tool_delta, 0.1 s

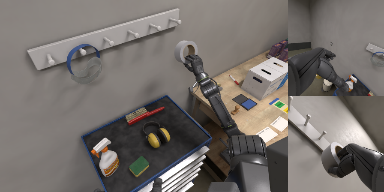R 203 540 814, -47 13 87, -7 -99 11, 14, tips 14 18 105, 18 47 105, 2 43 104, -11 45 102, -23 56 92. L -34 313 102, -18 59 79, 98 2 21, 81, tips 13 10 103, 18 -89 104, 3 -90 105, -11 -90 102, -24 -88 86. Camera 977, -2 70 71, 100 3 0

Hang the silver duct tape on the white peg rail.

R495569511476499501486t499538483i498481491m501493496r501495498l500499500 L500500500500500500500
